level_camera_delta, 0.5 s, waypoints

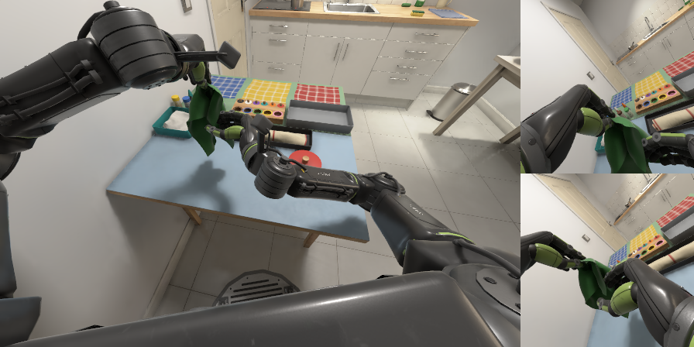R -112 269 367, -92 9 38, 38 0 92, 28, tips 15 25 125, 21 69 126, 4 68 126, -12 69 122, -28 71 109. L -131 193 425, -1 87 50, 1 50 -87, 0, tips 12 -40 124, 21 -50 125, 2 -50 125, -13 -47 121, -28 -49 109. Base. Camera 518, 0 79 61, 100 0 0

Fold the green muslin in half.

R499499506500500500478t500511500i500486500m500488500r500490500l500489500 L500500500500500500500t508462479i497522489m502510495r500500501l500499500 B500500500
